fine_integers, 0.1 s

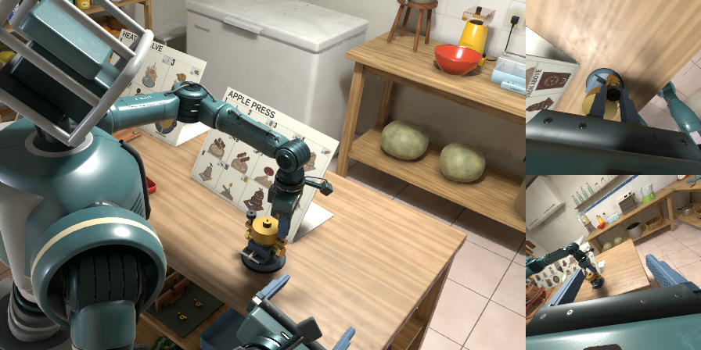R 328 -343 357, 81 56 -18, 50 -82 -28, 110. L 504 82 127, 1 0 -100, -67 -74 -1, 23. Base. Camera 3 -795 949, 37 75 -55, 92 -39 8
32790,-34315,35699,-20370,-3235,-15527,11000,50433,8167,12676,-29307,11205,-63,2295,0,0,0

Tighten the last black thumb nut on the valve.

32766,-34326,35695,-20365,-3241,-15533,11000,50375,8156,12685,-29512,10661,-50,0,-13,-9,-1
